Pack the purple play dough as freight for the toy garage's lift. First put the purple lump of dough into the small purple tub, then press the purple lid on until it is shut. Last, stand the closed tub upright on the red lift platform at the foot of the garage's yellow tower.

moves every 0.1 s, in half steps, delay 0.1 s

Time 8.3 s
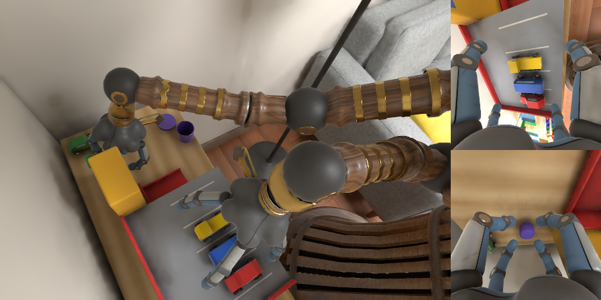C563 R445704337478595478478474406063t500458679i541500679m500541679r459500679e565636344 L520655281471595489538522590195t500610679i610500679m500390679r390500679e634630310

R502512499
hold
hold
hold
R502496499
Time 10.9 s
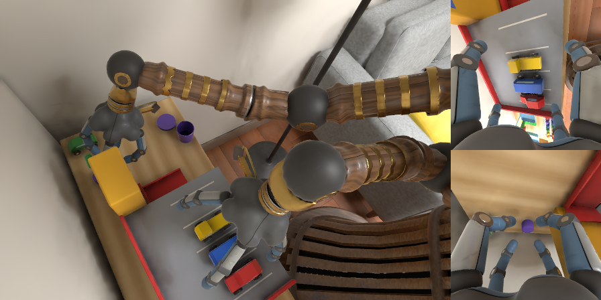C563 R443692340470590468499466406063t500458679i541500679m500541679r459500679e567638349 L520655281471595489538522590195t500610679i610500679m500390679r390500679e634631310

R492496508494482515500
R497498505495486511500
R499496504496490507500
hold
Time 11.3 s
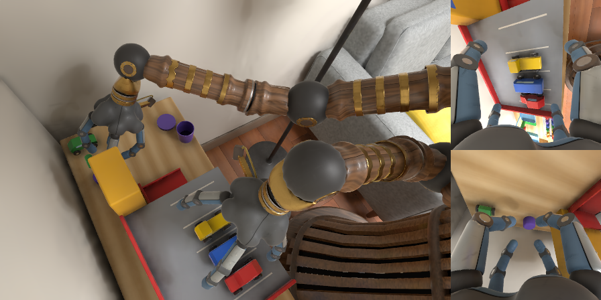C563 R441692341467585460515463408063t500458679i541500679m500541679r459500679e568637352 L520655281471595489538522590195t500610679i610500679m500390679r390500679e634630310

hold
hold
R494506484
R485514468
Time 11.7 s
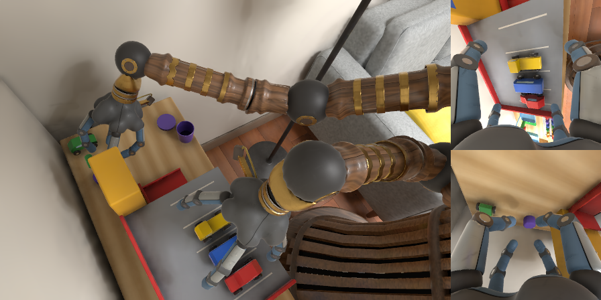C563 R441692342466585459516463409063t500458679i541500679m500541679r459500679e567637352 L520655281471595489538522590195t500610679i610500679m500390679r390500679e634631310

R479520452
R475528442
R479536452
R487542468
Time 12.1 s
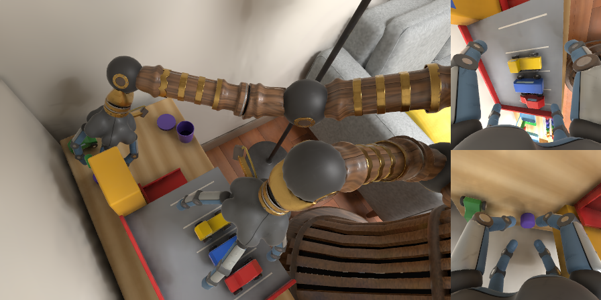C563 R436697333467585459516462409063t500458679i541500679m500541679r459500679e563632348 L520655281471595489538522590195t500610679i610500679m500390679r390500679e634631310

R496536485
R501526494
R504510499
R504500499
